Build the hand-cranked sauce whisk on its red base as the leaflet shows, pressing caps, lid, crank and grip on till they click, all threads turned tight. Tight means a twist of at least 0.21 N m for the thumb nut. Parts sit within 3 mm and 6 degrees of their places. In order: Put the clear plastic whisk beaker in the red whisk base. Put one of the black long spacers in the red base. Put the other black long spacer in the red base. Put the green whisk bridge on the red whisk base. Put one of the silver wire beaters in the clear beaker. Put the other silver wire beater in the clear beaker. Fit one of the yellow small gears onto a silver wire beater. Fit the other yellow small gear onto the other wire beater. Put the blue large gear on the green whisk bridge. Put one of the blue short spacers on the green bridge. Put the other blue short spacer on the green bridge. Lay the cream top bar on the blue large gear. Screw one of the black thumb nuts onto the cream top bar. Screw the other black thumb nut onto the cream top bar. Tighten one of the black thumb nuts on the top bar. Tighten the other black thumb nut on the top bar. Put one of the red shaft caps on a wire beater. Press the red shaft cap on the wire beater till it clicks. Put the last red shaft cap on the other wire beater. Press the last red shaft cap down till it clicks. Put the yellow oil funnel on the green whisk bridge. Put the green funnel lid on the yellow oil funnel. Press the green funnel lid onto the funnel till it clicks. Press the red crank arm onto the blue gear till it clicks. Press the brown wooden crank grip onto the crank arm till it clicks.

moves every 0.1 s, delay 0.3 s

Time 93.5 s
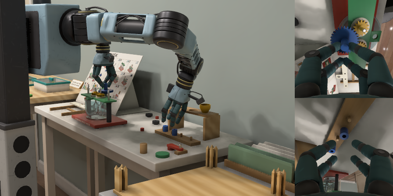C510 R519585635469594515454500411029t519477631i519523631m481522631r481478631e513502560 L451563709501600500413501450010t518514630i519488631m481494630r481504631e383491742

hold
hold
R498507500e503498504 L498500500t500489496i500518491m500517491r500483490
R498515499 Lt500490497i500516493m500515493r500484492
R498520499 Lt500491497i500515493m500514493r500486492
R498518499t500505500i500494500m500496500r500505500 Lt500492497i500514494m500513494r500487493
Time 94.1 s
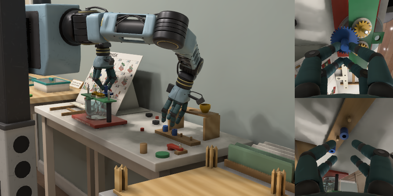C510 R519585635469594515454500411029t519477631i519523631m481522631r481478631e513502561 L451565709501600500413501450010t518514630i519488631m481494630r481504631e383492742

R499511500 Li500513494m500512494
Rt500505500i500494500m500496500r500505500 Lt500493498i500513495r500488494
Rt500505500i500495500m500496501r500505500 Li500512495m500511495
Rm500496501
Rt500502499i500496498m500498499r500503499
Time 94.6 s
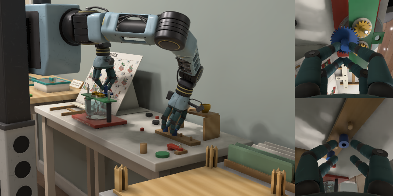C510 R518592635469594515454499411020t519482631i519518631m481519631r481481631e514503563 L451565709501600500413501450010t518515630i519488631m481493631r481504631e383492742

Rt500504498i500491496m500494497r500507497
Rt500507497i500487495m500491496r500510496 Lr500489495
R498498500i500489496 Lt500495498i500509496m500508496r500491496
R498490500t500508498i500488496m500494498r500506498 L499499500t500498500i500503499m500503499r500497499
R498480500i500489496 L499497500t500501500i500499500m500499500r500501500
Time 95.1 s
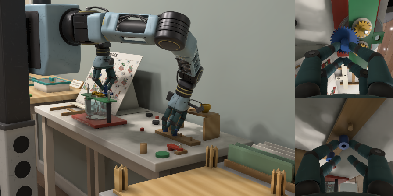C510 R518592635469594515454500411014t519484631i519515631m481514630r481488630e514503563 L451565709501600500413501450010t518515631i519488631m481493631r481504631e383492742

R497470502 L499492500t500503500i500497500m500497500r500503500
R492466506 L498487500t500505500i500495500m500495500r500505500
R480469517500498500500 L497480502500498499500t500509500i500492500m500488500r500514500
R467474529500496500500t500506498m500499500r500501500 L495475506500493499500t500506500i500495500m500490500e490488500
R455477541500495500500i500490497r500499500e514489531 L488481518500478500500t500509500i500491500m500486500r500517500e480489502
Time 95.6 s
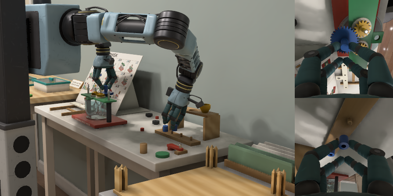C510 R518585636470594516454500411014t519485631i519515631m481508628r481494628e513501560 L451564709501600500413501450015t518517631i519485631m481491631r481507631e383491742

R447477549500494500500m500501500 L481492529499462501500t500504500i500493500
R443476552500494500500t500505498i500491497 L475501538499451501500
R441475553500494500500m500501500 L473504542499446500500
R441475553501494501500e508484563 L472505543500444500500
R441475552501494501500t500507498i500489496m500498500r500502500e503485567 L472508542500444500500
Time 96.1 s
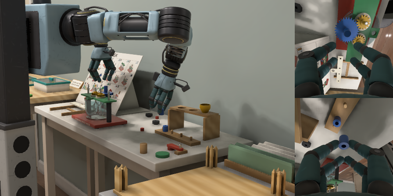C510 R501573651469594513460500408014t519485631i519515631m481508628r481493628e518497573 L447557715501600500433501426036t518527631i519475631m481475631r481525631e373488743

R442476552501494501500t500507497i500488495m500498499e497485569 L473511540500444501500
R442476552501494501500r500502499 L474515539500444501500
R442478553501494501500 L475519538500444501500
R441479554501493500500 L475522538500444500500e480509497
R440481554501493500500 L476523537500445500500e483509497
